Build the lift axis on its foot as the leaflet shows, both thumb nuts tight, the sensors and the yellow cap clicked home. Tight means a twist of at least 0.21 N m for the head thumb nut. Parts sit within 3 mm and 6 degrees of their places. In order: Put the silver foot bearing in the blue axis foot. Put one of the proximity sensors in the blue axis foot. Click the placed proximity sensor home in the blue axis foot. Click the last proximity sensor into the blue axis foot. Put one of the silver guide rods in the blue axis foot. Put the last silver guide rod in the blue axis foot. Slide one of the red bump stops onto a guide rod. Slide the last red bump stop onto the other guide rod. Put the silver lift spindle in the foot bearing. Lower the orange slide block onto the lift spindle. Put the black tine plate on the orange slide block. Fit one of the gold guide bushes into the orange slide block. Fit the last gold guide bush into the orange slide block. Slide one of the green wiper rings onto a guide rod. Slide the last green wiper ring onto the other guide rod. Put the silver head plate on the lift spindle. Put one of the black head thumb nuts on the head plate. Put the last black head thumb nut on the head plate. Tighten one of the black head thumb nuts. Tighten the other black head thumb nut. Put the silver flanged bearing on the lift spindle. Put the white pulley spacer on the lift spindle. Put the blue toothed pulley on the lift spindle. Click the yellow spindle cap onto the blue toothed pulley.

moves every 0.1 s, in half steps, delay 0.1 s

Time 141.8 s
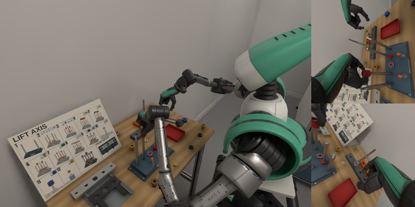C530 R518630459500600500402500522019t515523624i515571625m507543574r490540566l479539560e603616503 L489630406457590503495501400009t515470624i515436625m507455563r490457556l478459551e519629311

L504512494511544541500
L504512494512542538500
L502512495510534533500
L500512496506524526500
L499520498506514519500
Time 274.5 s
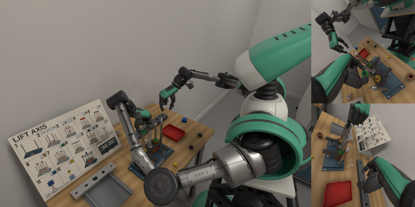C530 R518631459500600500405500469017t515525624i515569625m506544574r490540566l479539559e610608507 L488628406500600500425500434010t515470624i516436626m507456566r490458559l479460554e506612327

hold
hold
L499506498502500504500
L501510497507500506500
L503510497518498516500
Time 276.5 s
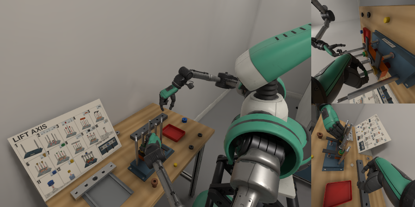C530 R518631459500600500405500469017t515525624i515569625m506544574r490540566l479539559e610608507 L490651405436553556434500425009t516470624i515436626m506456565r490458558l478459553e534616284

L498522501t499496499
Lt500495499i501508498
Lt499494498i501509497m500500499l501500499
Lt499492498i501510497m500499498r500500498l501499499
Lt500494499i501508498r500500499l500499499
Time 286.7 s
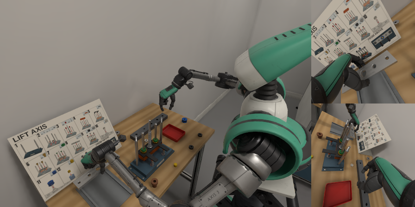C530 R517631459500600500405500469017t515525624i515569625m506544574r490540566l479539559e610608507 L440660384500600500577500437038t515479624i523426625m506426625r490458557l478459551e519630313

L563390547
L559386551
L557386552
L565392555
L573400556
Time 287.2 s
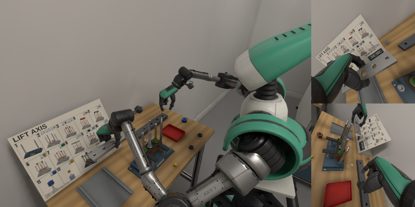C530 R517631459500600500405500469017t515525624i515569625m506544574r490540566l479539559e610608507 L456632396500600500578500437038t515479624i523426625m506426625r490458556l478459551e514624317

L589414556
L601430555e479476548
L605448549e480464530
L602462542e479450511
L587476531e481452501
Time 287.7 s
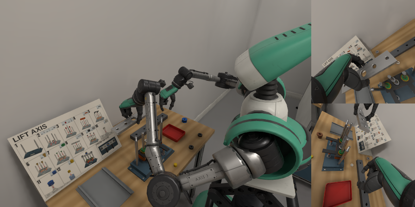C530 R517631459500600500405500469017t515525624i515569625m506544574r490540566l479539559e610608507 L480612410499600500578500437038t515479624i523426625m506426625r490458556l478459551e508617329

L563488521e487462499
L539502514e492474492
L516516506e500488485
L504520500e503500486
hold
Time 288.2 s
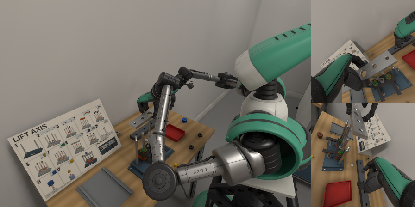C530 R518631459500600500405500469017t515525624i515569625m506544574r490540566l479539559e610608507 L495611415500600500578500437038t515479624i523426625m506426625r490458556l478459551e505608328

hold
hold
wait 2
Lt502470491i499515497r500499500
hold
hold
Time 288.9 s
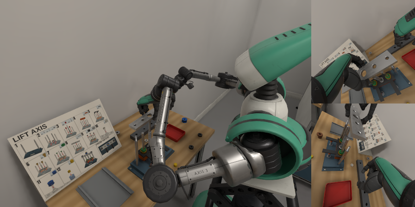C530 R518631459500600500405500469017t515525624i515569625m506544574r490540566l479539559e610608507 L495613415500600500578500437038t515479624i524426625m506426625r490458556l478459551e505609327

L505508502498500501500
L510520502494500502500
L507532501t502472491i498514497m499515495
L500538500
L497540499t502472492i499513497
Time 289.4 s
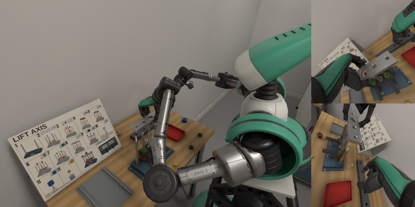C530 R518631459500600500405500469017t515525624i515569625m506544574r490540566l479539559e610608507 L496617415499600498578499437038t515479624i524426625m506426625r490457556l478459551e505610327

L497534499t502471491i499514497
L500518500t502470491m500516495
hold
hold
hold
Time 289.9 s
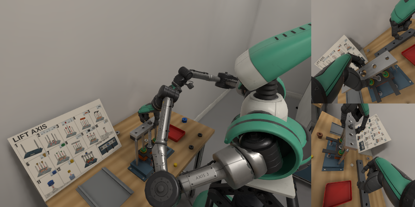C530 R518631459500600500405500469017t515525624i515569625m506544574r490540566l479539559e610608507 L496624415500600498577499437038t515479624i524426625m506426625r490457556l478459551e507613325

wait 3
L500500500
L499504498502500499500
L499508498504498498500
L501508497
L501508497t503471491
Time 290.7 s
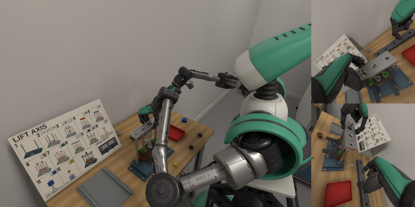C530 R517631459500600500405500469017t515525624i515569625m506544574r490540566l479539559e610608507 L496626415500600499578499437038t515479624i524426625m506426625r490457556l478459551e507614323

L502508499
L502508499
L502508499
L500510500
L500510500
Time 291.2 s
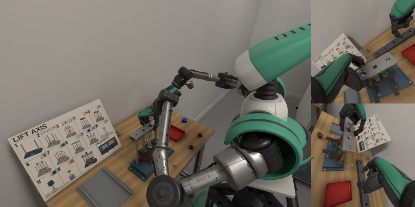C530 R517631459500600500405500469017t515525624i515569625m506544574r490540566l479539559e610608507 L496629415500600499578499437038t515479624i524426625m506426625r490457556l478459551e508615322

L500508500
L502508499
L502508499
L500508500
L500508500
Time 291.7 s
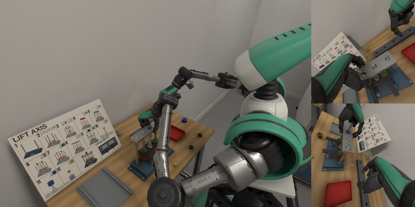C530 R517631459500600500405500469017t515525624i515569625m506544574r490540566l479539559e610608507 L496632415500600499578499437038t515479624i524426625m506426625r490457556l478459551e509617321

L502508499
L502508499
L502510499
L502512499
L500498500
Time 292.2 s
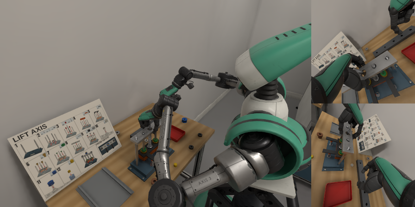C530 R518631459500600500405500469017t515525624i515569625m506544574r490540566l479539559e610608507 L496633415500600500578500437038t515479624i524426625m506426625r490457556l478459551e509617321

hold
hold
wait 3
Rt500499500i500502500m500500501
Rt500491502i501511502m499501510
Rt500478502i502520502m498512533
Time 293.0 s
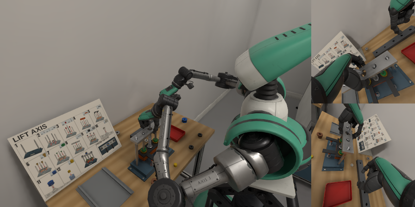C530 R518631459500600500405500469017t515525624i515570625m506544574r490540566l479539559e610608507 L496633415500600499578499437038t515479624i524426625m506426625r490457556l478459551e509617321

Rt500470500i505527500m498541547
Rt500473497i504523497m500554538
Ri506516497m502548516
Rm502527502
Rm501511499
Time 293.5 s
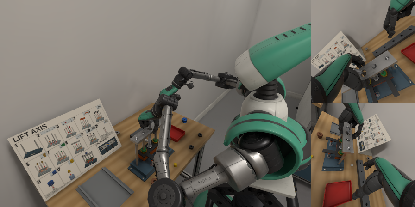C530 R518631459500600500405500469093t515490624i521601626m505595626r490540566l479539559e610608507 L496633415500600499578499437038t515479624i524426625m506426625r490457556l478459551e509617321

hold
Rt500505501i501499500m500500499 Lt503473493i499513498m499515495
R511502500500494500500t500511502i500494501m500494500 Lt501488498i499506499m500507498
R526508500500484500500t500515501i500489500m500488500 Lt500501500i500499500m501500500
R550518501500470500500t500513500m500488500 Lm500499500
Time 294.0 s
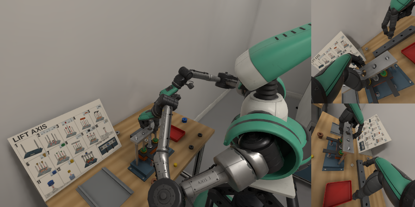C530 R518631459500600500405500468093t515493624i523599626m506604625r490540566l479539559e611608507 L496633415500600499578499437039t515480624i524426626m506426625r490457556l478459551e509617321

R575526499500456500500t500510500m500488500 L502498499t500501500i500498500m500498500
R592532498499446498500t500510500i500494499m500488500 L502486499t500501500i500498500m500498500
R601538499499440498500t500507500i500489500m500488500 L502468499t500503500i500496500m500496500
R601542499499438498500i500488500m500489500 L500448500t500509500i500491500m500491500r500502503l500500503
R600546499499436498500t500503500i500495500m500495500 L500436500t500509500r500503504l500501503
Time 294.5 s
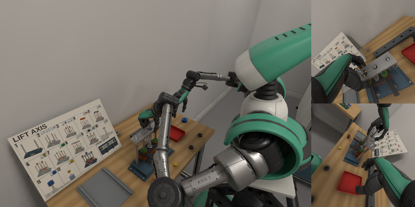C530 R538638459500600500426500433058t515512625i523586625m506584625r490540566l479539559e630606509 L496630415500600499578499437045t515483624i524423626m507422626r490457556l478459551e509616322

R595554499499436498500t500503500i500495500m500496500 L500440500500502500500t500506500i500496500m500496500r500502507l501502506
R591562499499436498500t500503500 L498452501500504500500
R584570499498438496500t500501500i500499500 L486460502500514500500r500500504l500500503
R574576501498438496500i500499500 L467464503500528500500l500500502
R556578500499444498500t500501500m500501500 L446472510500542500500r500500502l500500502
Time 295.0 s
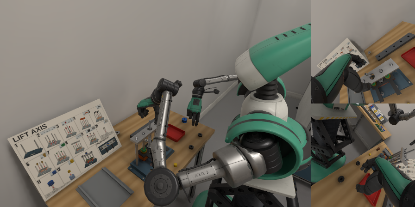C530 R563653458499600500475500403047t515515625i523577625m506577625r490540566l479539559e645601508 L495616415500600499575499434061t515491624i524416626m507415626r490460564l479461557e506611326

R535570500499454498500 L429480517500556500500
R518556501499470498500 L424502526502564499500
R506542500500486500500 L427528533503566501500
R502524499m500499500 L442552537503564501500
L457566538503564501500
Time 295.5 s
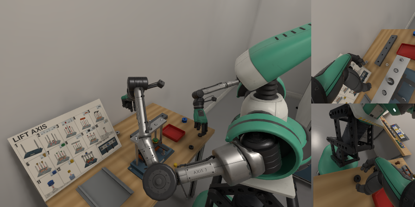C530 R571670458500600499510499401046t515516625i523577625m506578625r490540566l479539559e643607507 L477614421500600499533499406061t515491624i524416626m507415626r490460566l479461559e505609330

L468568533503558501500
L479560526503550501500
L487546521501538502500
L493530514501526502500
L499514507500514500500
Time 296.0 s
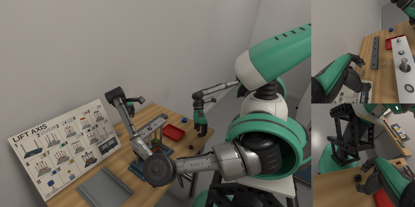C530 R571671458499600500510500401046t515516625i523577625m506577625r490540566l479539559e643607507 L469630429500600500484500401061t515491624i524416626m507415626r490460566l479461559e505612342

L501506502500504500500
hold
L499500498
hold
hold
R500512500501500497500
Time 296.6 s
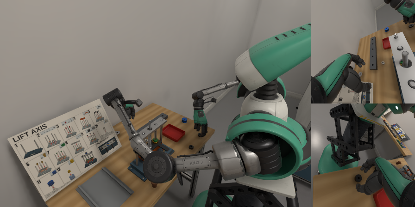C530 R571671458499600500510500401046t515516625i523577625m506577625r490540566l479539559e643607507 L468632430500600500478500402061t515491624i524416626m507415626r490460566l479461559e505612344

R501522497
R501524497
R500522500
hold
R500504500
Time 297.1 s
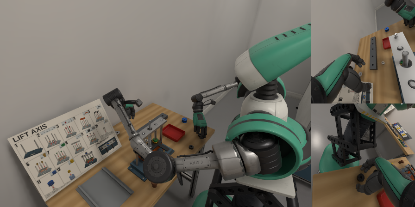C530 R572676458501600500510500401046t515516625i523577625m506577625r490540566l479539559e642609507 L468632430500600500478500402061t515491624i524416626m507415626r490460566l479461559e505612344

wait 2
Rt500503500i500497500m500497500
Rt500509500i500492500m500492500
Rt500512500i500488500m500488500
Rt500512500i500488500m500488500
Rt500503499i500498499m500498499
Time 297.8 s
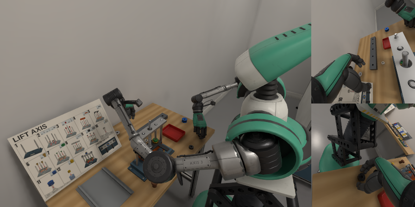C530 R571677458501600500510500401031t515524625i523569626m506569625r490540566l479539559e642610507 L468632430500600500478500402061t515491624i524416626m507415626r490460566l479461559e505612344

Rt501511497i500495498m500495498r500501499l500500499
Rt502522493i499491497m500491496r500500497l501500497
Rt502527490i498487496m500487495
Rt502525491i498487496r500500497l501501497
Rt502525491i498486496m499486495r500500497l500500497
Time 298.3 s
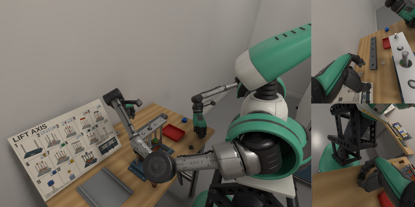C530 R571677458501600500510500401019t515530624i524564625m506565625r490540563l479539557e642610507 L468632430500600500478500402061t515491624i524416626m507415626r490460566l479461559e505612344

Rr500500497
Rr500500497l500500498
Rm500487494r500501497l500501498
R500496500
R500480500
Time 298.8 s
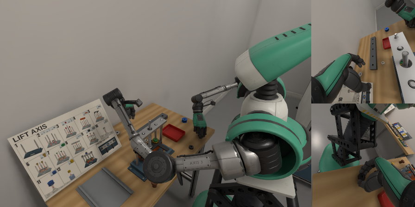C530 R571677458501600500510500401019t515530624i524563625m506564625r491540559l479540553e642610507 L468632430500600500478500402061t515491624i524416626m507415626r490460566l479461559e505612344

R499462498t503526490r499501498l500501499
R495458498
R486460493e487492505
R462454481r500502499l500501499
R436444473
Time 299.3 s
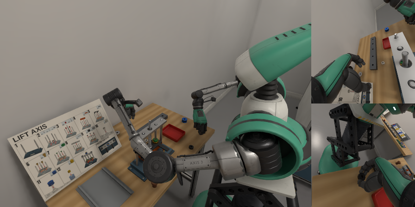C530 R570669458500600500510500401019t515530624i524563625m506564625r490541556l478541552e641607508 L468632430500600500478500402061t515491624i524416626m507415626r490460566l479461559e505612344

R416430466
R408418461
R406412457
R407410459
R409408460
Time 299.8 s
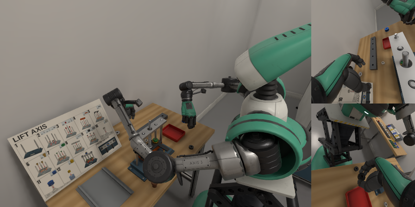C530 R549649449501600500511500401019t515530624i524563625m506564625r490543556l478542551e616616506 L468632430500600500478500402061t515491624i524416626m507415626r490460566l479461559e505612344

R411406459e389472469
R411408459e393460463
R409412458e398454454
R414424460
R422436464
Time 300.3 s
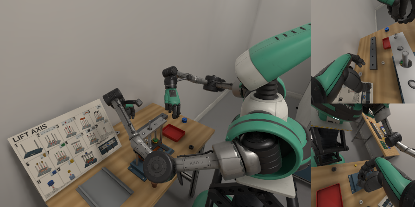C530 R524625438501600500511500401019t515530624i524563625m506564625r490543556l478542551e586608496 L468632430500600500478500402061t515491624i524416626m507415626r490460566l479461559e505612344

R440454471
R459472480
R479500491
R493520499
R501520502
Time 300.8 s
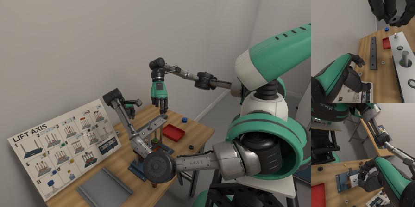C530 R510615431501600500511500401019t515530624i524563625m506564625r490543556l478542551e572600486 L468632430500600500478500402061t515491624i524416626m507415626r490460566l479461559e505612344

hold
R500500500
hold
hold
hold
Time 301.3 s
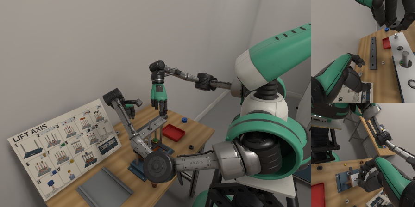C530 R510617431501600500511500401019t515530624i524563625m506564625r490543556l478542551e572602487 L468632430500600500478500402061t515491624i524416626m507415626r490460566l479461559e505612344

hold
R501514502
R501528502
R501530502
R500524500
R500518500
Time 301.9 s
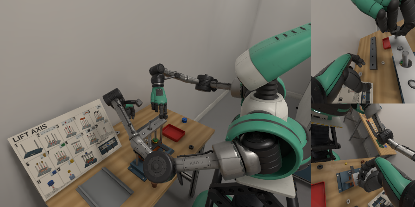C530 R510622432501600500511500401019t515530624i524563625m506564625r490543556l478542551e573604487 L468632430500600500478500402061t515491624i524416626m507415626r490460566l479461559e505612344

R500514500
hold
hold
hold
L503482492t500495500i500504500m500505500
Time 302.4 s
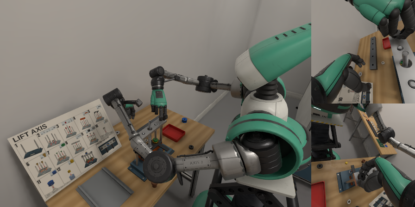C530 R510625432501600500511500401019t515530624i524563625m506564625r490543556l478542551e574606487 L468632430500600500478500402061t515491624i524416626m507415626r490460566l479461559e505612344

L507460482500498500500
L516428471499496498500t500495500i500505500m500505500
L528404462500494496500t500496500i500504500m500504500
L538388460500494496500t500496499m500503499e491460473
L545384462498494496500t501486498i499507499m499507498r500500498l500500498
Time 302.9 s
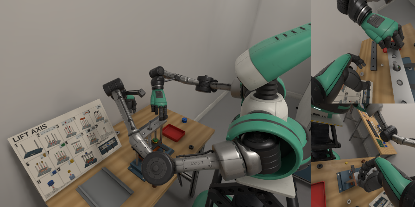C530 R510625432501600500511500401019t515530624i524563625m506564625r490543556l478542551e574606487 L473615423502600500482500402048t515485624i524422626m507422626r490460566l479461559e504608340

L555384466498494496500t500499500i500502500m500501500r499500500l500501500
L564388471500494496500i500499500m500499501r500500501l500500501
L577396481500494494500
L590406488500494494500e495450493
L606430499498494496500e497454488
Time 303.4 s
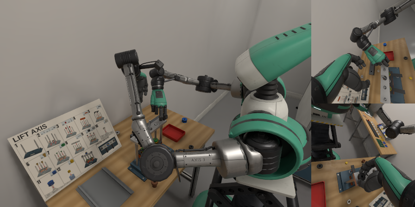C530 R510625432501600500511500401019t515530624i524563625m506564625r490543556l478542551e574606487 L490586416505600500488501401045t515483624i524423626m506424626r490460566l478461560e502597337

L617458509498494496500e498472496
L620500521500494494500
L615538530500494494500
L603570533500494496500
L589590532500494496500
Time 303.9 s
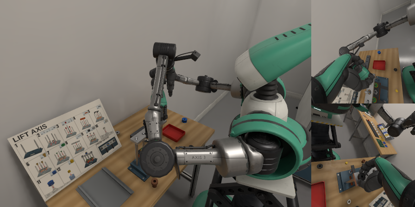C530 R510625432501600500511500401019t515530624i524563625m506564625r490543556l478542551e574606487 L520584420508600500494500400045t515483624i524423626m506423626r490460566l478461560e502593336

L578602530500494494500
L568610528500494494500
L558616525500494496500e515568500
L553618523501492497500
Rt504525490i497486495 L549620523501492497500
